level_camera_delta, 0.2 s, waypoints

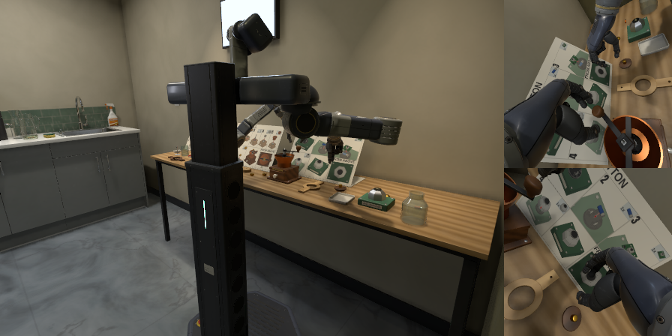R 386 335 1331, 0 100 0, 35 0 94, 36, tips 15 21 124, 23 72 126, 6 72 125, -10 40 66, -21 39 60. L 234 256 1476, 2 100 -2, -97 3 24, 41, tips 15 -19 124, 24 -75 126, 7 -75 125, -10 -40 66, -22 -40 58. Base. Camera 473, -1 27 96, 100 3 0

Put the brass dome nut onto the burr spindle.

R542517463501486500501t500500500i500500500m500500500r500500500l499500500 L470484529501485501494t500497500i500503500m500501500r500500501l501500501 B500499500
